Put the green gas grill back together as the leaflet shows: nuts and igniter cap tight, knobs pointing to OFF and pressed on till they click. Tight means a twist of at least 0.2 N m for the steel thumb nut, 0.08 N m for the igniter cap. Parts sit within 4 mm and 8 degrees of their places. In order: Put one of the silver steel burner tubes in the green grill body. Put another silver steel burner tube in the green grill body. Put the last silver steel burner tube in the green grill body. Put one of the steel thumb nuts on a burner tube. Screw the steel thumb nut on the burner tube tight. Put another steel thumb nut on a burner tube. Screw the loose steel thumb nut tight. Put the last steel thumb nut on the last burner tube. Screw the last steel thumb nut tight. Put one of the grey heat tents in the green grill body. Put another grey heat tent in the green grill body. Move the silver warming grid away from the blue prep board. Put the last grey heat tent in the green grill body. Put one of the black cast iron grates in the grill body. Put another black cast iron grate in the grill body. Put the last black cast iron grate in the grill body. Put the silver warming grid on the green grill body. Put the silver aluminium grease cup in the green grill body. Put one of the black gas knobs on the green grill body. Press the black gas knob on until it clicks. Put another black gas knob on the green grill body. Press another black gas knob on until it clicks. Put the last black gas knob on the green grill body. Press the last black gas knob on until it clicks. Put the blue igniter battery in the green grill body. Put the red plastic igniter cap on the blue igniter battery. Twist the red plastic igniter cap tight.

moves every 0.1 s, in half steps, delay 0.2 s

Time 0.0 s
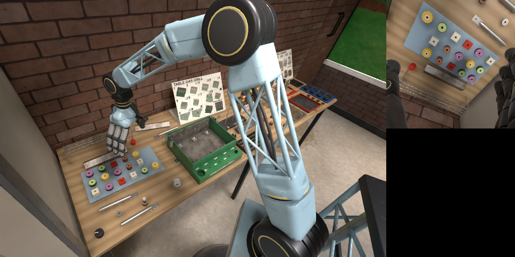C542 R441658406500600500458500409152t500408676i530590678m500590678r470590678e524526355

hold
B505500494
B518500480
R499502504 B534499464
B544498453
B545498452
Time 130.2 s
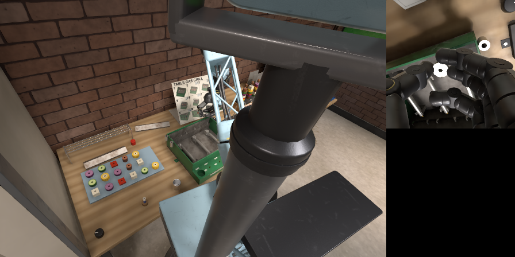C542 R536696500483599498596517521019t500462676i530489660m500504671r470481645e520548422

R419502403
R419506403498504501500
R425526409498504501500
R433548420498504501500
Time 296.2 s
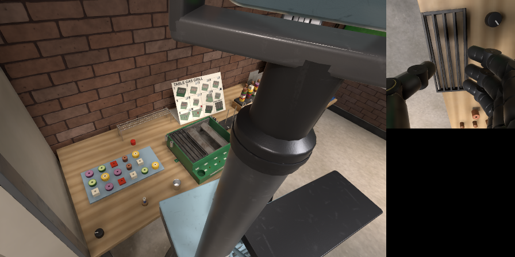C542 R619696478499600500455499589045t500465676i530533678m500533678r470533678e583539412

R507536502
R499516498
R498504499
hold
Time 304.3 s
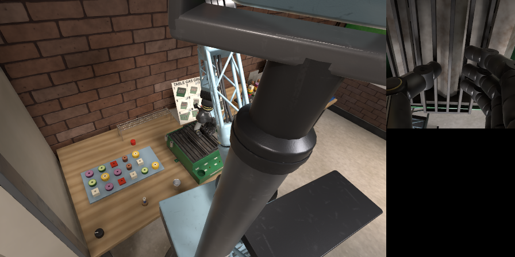C542 R531698463500600500579500561032t500474676i530529678m500529678r470529678e515531403

R504506499
R499506498
R502504499
R502502499
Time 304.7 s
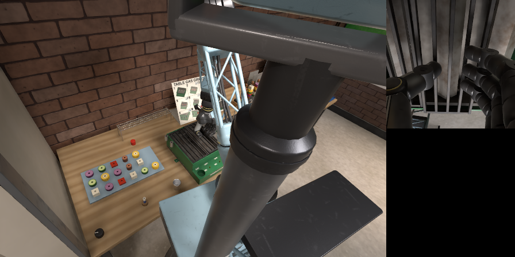C542 R531700463501600499580500560032t500474676i530529678m500529678r470529678e514532404

R500500500
R499500498
R499502498
R500504500
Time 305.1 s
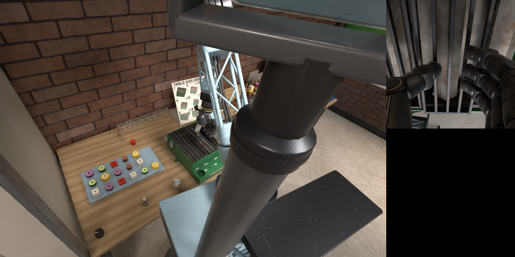C542 R532701463501600499580500560032t500474676i530529678m500529678r470529678e514533405

R500496500
hold
hold
hold
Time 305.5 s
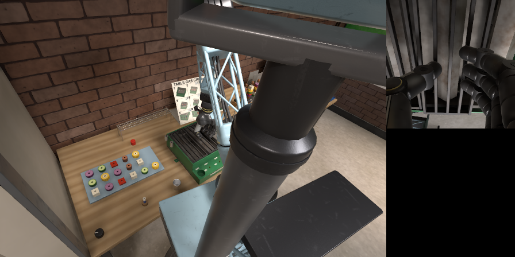C542 R531701462501600500580499560032t500474676i530521675m500529679r470529678e514533405

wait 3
R499498498
R497498497
hold
hold
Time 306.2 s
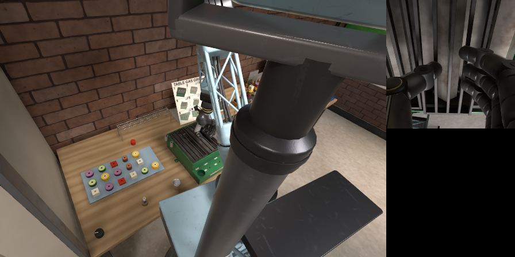C542 R532701462501600500580499560032t500474676i530520675m500530679r470530678e514533405

hold
R500490500
R500484500
hold
hold
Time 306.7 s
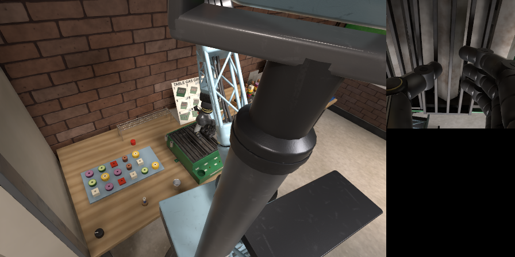C542 R531701462501600500580499560032t500475675i530520675m500530679r470530678e514532405

R500496500
hold
hold
hold
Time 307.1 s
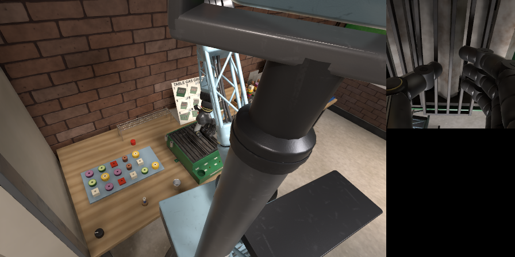C542 R531700462501600499580500560032t500475675i530520675m500530679r470530678e514532404

R500498500502500501500
R500500500507500502500
R502500501507500504500
R501500502
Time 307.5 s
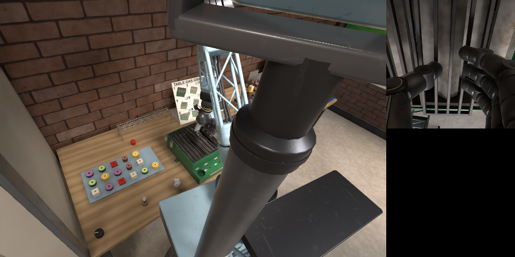C542 R531700462501600500580500560032t500475675i530520675m500530679r470530678e514532404

R500500500
R499502498
hold
R500500500
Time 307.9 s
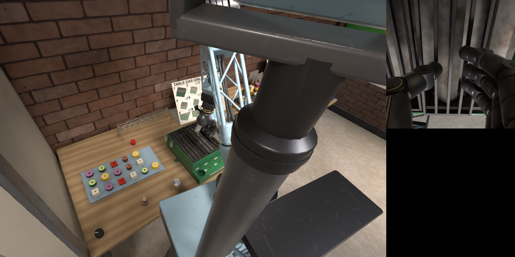C542 R531701462499600503580499560032t500475675i530520675m500530679r470530678e517531405

R500502500
R500506500
R500508500
R500508500
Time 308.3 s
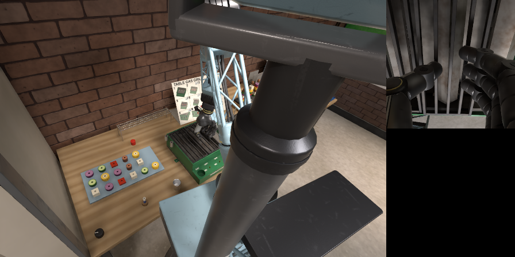C542 R531702462499600503580499560032t500475675i530520675m500530679r470530678e517532405

R500496500
hold
hold
hold
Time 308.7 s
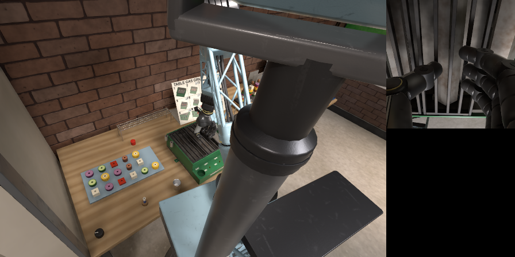C542 R531702463499600504580499560032t500475675i530520675m500530679r470530678e517532406

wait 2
R499496498
R496496495
R494496493
hold
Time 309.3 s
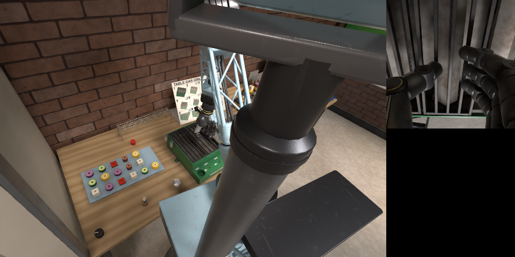C542 R531702462499600503580499560032t500475675i530520675m500530679r470530678e517532406

hold
hold
R500500500t500518492i500501500m500486496r500487496
Rt500508496i500505501m500492497r500493498
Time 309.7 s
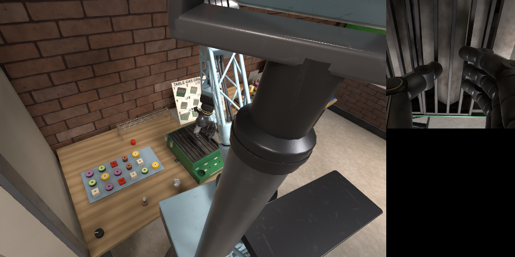C542 R530702462499600503580499560032t500475675i530520675m500530679r470530678e517532405

Rt500496499i500510502m500500499r500500499
R500498500500500500500t500490501i500511503m500503500r500503500
Rt500489501i500508502r500504500
Rt500493501m500503500r500503500
hold
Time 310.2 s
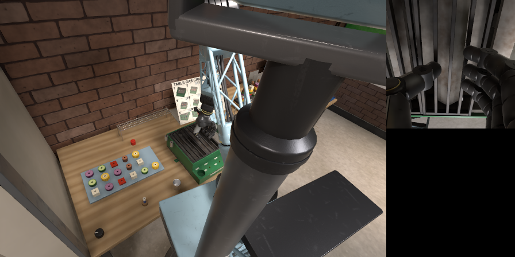C542 R530702462499600504580499560035t500472675i530529677m500530678r470530678e517532405

hold
R504492501500498500500
R513472502500494500500
R535462506500484500500
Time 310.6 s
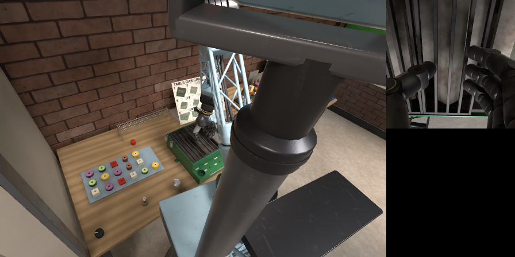C542 R530702462499600504580499560044t500465676i530533678m500533678r470533678e517532405

R568468513498470501500
R594482521498460499500
R603492524498454499500
R603498524500452500500
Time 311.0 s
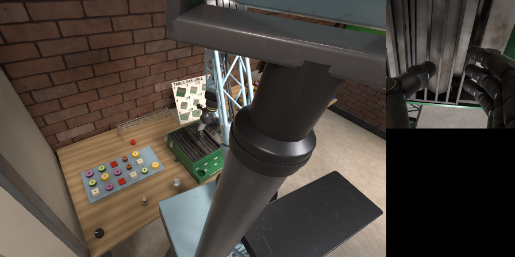C542 R538696463499600503572499569045t500465676i530533678m500533678r470533678e523528403

R609502522500452500500
R614502525499450498500
R616500524499448498500
R616500526499446498500
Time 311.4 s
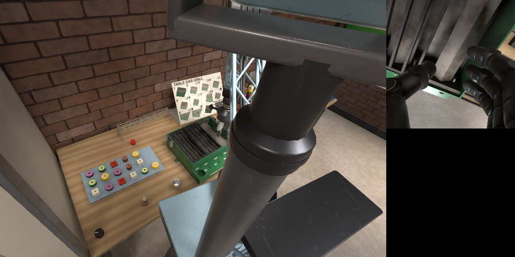C542 R561695468498600502543499590045t500465676i530533678m500533678r470533678e541529408

R620502525500446500500
R620502525500448500500
R620502525499448498500
R618504526501446498500
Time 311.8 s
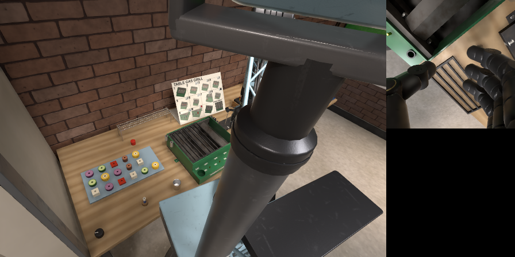C542 R586696474499600501504499600045t500465676i530533678m500533678r470533678e560532411

R614510525502448499500
R609518522502452499500
R585536519501462498500
R556550513501474498500e543544525
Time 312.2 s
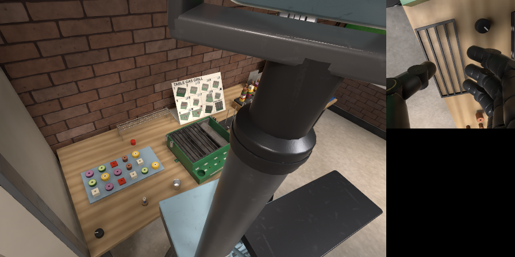C542 R612697479499600500465499594045t500465676i530533678m500533678r470533678e580538413

R527550507
R509540502502496499500
R500520500
hold
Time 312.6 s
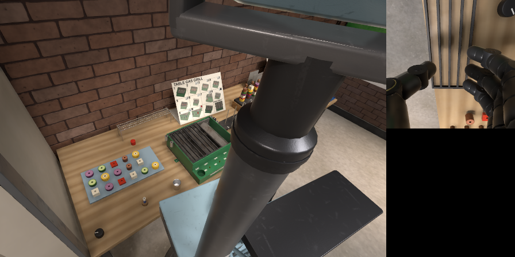C542 R625706482499600500446500584045t500465676i530533678m500533678r470533678e591547417

hold
R499500498
hold
hold
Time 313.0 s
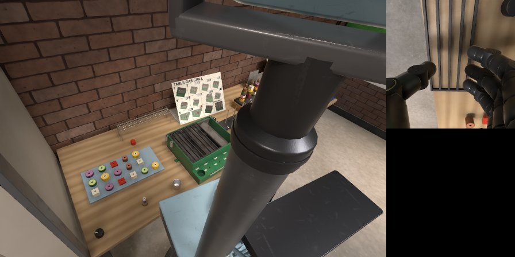C542 R625708482500600501446499584045t500465676i530533678m500533678r470533678e591549418

R500518500
R500538500500498500500
R502554499498496501500
R502556499500496500500
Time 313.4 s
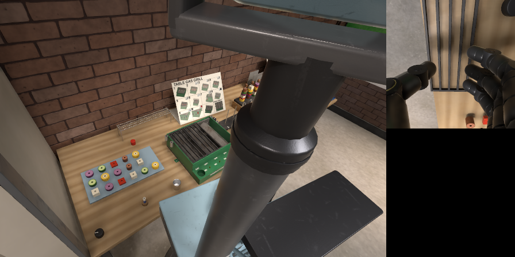C542 R625710482500600501446499584045t500465676i530533678m500533678r470533678e592549419

R499552498
R499542498
R500532500
R500522500
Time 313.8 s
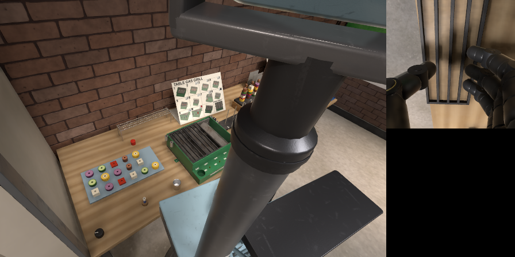C542 R626721482499600500444499583045t500465676i530533678m500533678r470533678e595557423

hold
R500502500
hold
hold
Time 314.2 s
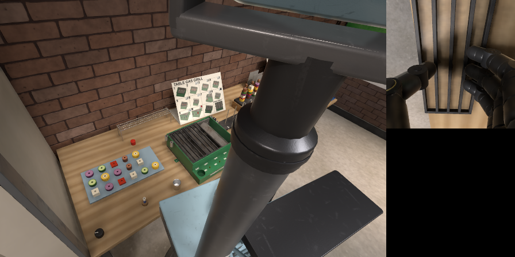C542 R626727482499600501444499583045t500465676i530533678m500533678r470533678e596561425

R500500500500498500500
R500502500
R500506500
R498506501
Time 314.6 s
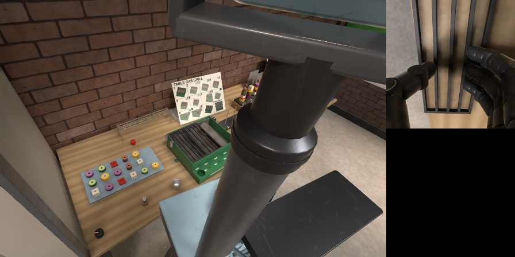C542 R626727482499600501443499582045t500465676i530533678m500533678r470533678e596561425

R498506501
R500500500
hold
hold
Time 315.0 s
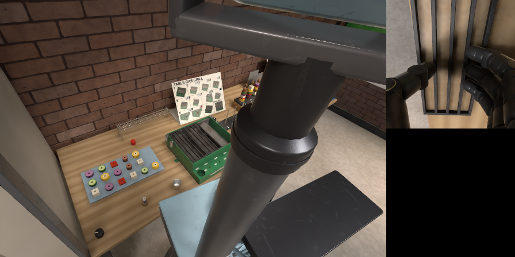C542 R626728482499600501443499582045t500465676i530533678m500533678r470533678e597562426

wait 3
Rt500502500m500498500r500499500
Rt500505500m500495500r500495500
Rt500508500m500492500r500492500
Ri500499500m500498500r500494500
Rt500505498i500494499m500497499r500498499
